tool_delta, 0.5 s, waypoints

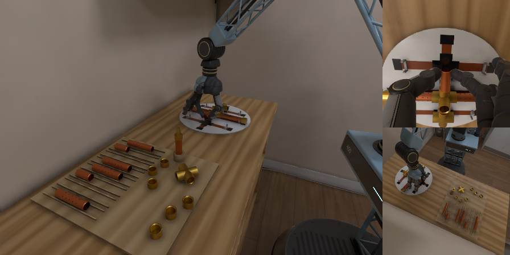R 71 388 860, -2 100 1, -85 -2 53, 16, tips 0 -21 175, 30 96 176, 0 18 177, -30 103 173. Base. Camera 437, 0 47 88, 100 -1 0

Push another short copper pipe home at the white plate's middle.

R502500509499494501485t500509497i500498501m500487495r500495502 B500500500
